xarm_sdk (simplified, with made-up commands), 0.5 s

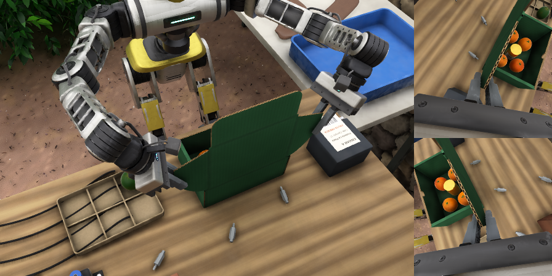R 614 -194 1029, 12 56 -82, 98 -21 0, 12. L 596 153 1029, 18 -54 -82, -95 -31 0, 11. Camera 1004 -308 1724, -55 24 -80, 39 92 2
right.set_servo_cartesian([613.7, -194.4, 1028.7, -179.9, -34.6, 77.8])
right.set_gripper_position(89)
left.set_servo_cartesian([596.2, 152.8, 1028.7, 180.0, -34.7, -72.0])
left.set_gripper_position(82)

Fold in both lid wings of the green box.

right.set_servo_cartesian([604.4, -192.1, 1028.7, -179.9, -34.7, 77.8])
right.set_gripper_position(88)
left.set_servo_cartesian([587.1, 149.3, 1028.8, 180.0, -34.8, -72.1])
left.set_gripper_position(81)
